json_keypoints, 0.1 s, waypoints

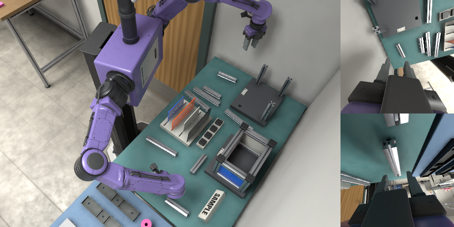R 278 -412 59, -62 16 -77, -25 -97 0, 52. L 529 328 297, 0 0 -100, -73 -68 0, 38. Base. Camera 488 -752 1239, -17 51 -84, 94 34 1
{"right": {"points": [352.8, -431.4, 150.7, 287.3, -377.2, 58.8, 269.2, -446.4, 58.7]}, "left": {"points": [529.2, 329.0, 416.9, 508.1, 308.5, 297.0, 550.8, 348.3, 296.9]}, "base": [0.0, 0.0, 0.000]}

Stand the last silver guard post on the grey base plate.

{"right": {"points": [351.6, -431.5, 123.9, 287.1, -376.4, 31.7, 268.1, -445.3, 31.6]}, "left": {"points": [528.9, 329.8, 416.9, 508.2, 309.2, 296.9, 550.9, 349.0, 296.9]}, "base": [0.0, 0.0, 0.001]}
